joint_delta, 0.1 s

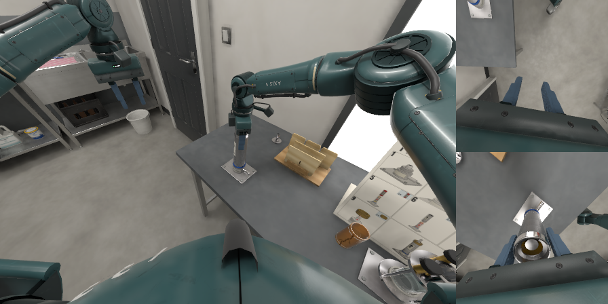R joints 107 1 -127 61 -55 69 131, 556 -19 173, 1 0 -100, -99 -11 -1, 58. L joints 101 45 -82 72 93 -108 63, 540 320 329, 0 0 -100, -58 81 0, 40. Torso joints 420. Base. Head 3 45. Camera 111 4 551, 71 4 -70, 5 -100 0

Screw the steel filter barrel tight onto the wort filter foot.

R486514535508456513242500 B500500500
